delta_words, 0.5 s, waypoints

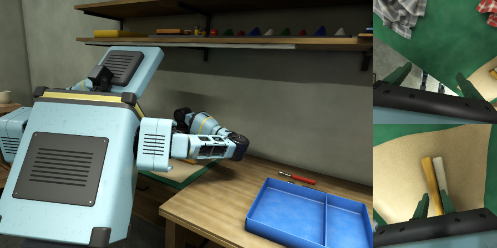R -1 477 1140, 1 100 0, 56 -1 83, 30. L -365 344 1233, 0 100 0, 99 0 -11, 110. Base. Camera 513, 1 27 96, 100 -5 0

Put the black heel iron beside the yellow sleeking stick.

R right 53 up 49 near 25 tipaway 0 open 3 L right 0 B500500500
